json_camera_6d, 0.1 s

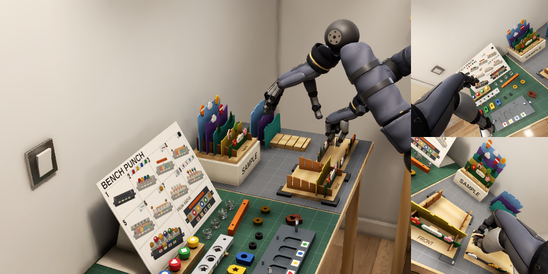R 442 18 1802, 1 89 45, -89 -19 41, 0, tips 15 37 124, 16 56 126, 7 45 62, -10 42 56, -22 41 51. L 215 -63 1274, 4 90 43, 89 16 -42, 96, tips 15 12 123, 21 -106 124, 4 -106 125, -13 -107 122, -28 -104 102. Base. Camera 929, -4 -90 -43
{"right": {"position": [0.442, 0.018, 1.802], "rotation": [-0.452, 0.405, -0.795, -0.892, -0.192, 0.410], "gripper": 0.000, "thumb": [0.015, 0.037, 0.124], "index": [0.016, 0.056, 0.126], "middle": [0.007, 0.045, 0.062], "ring": [-0.010, 0.042, 0.056], "little": [-0.022, 0.041, 0.051]}, "left": {"position": [0.215, -0.063, 1.274], "rotation": [0.447, -0.400, 0.800, 0.894, 0.156, -0.421], "gripper": 0.096, "thumb": [0.015, 0.012, 0.123], "index": [0.021, -0.106, 0.124], "middle": [0.004, -0.106, 0.125], "ring": [-0.013, -0.107, 0.122], "little": [-0.028, -0.104, 0.102]}, "base": [0.000, 0.000, 0.000]}

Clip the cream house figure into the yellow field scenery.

{"right": {"position": [0.416, 0.040, 1.761], "rotation": [-0.460, 0.403, -0.791, -0.888, -0.207, 0.411], "gripper": 0.000, "thumb": [0.017, 0.049, 0.121], "index": [0.018, 0.044, 0.122], "middle": [0.007, 0.045, 0.062], "ring": [-0.010, 0.042, 0.056], "little": [-0.021, 0.040, 0.052]}, "left": {"position": [0.215, -0.062, 1.274], "rotation": [0.447, -0.401, 0.800, 0.893, 0.156, -0.421], "gripper": 0.096, "thumb": [0.015, 0.012, 0.123], "index": [0.021, -0.106, 0.124], "middle": [0.004, -0.106, 0.125], "ring": [-0.013, -0.107, 0.122], "little": [-0.028, -0.104, 0.102]}, "base": [0.000, 0.000, 0.000]}
